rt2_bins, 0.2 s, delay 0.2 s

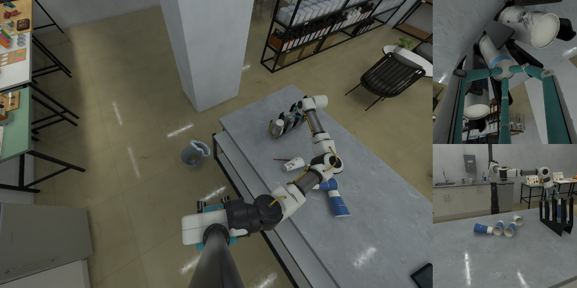R 643 -699 1147, 41 -9 -91, 73 62 28, 16, tips 0 -11 197, 14 8 199, -14 8 199. Base. Head -9 63. Camera 33 -19 2039, 45 -6 -89, -15 -99 0

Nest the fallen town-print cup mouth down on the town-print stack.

0 128 128 128 128 128 128 222 128 128 128 128 128 128 128 128 128 128 128 128 128 128
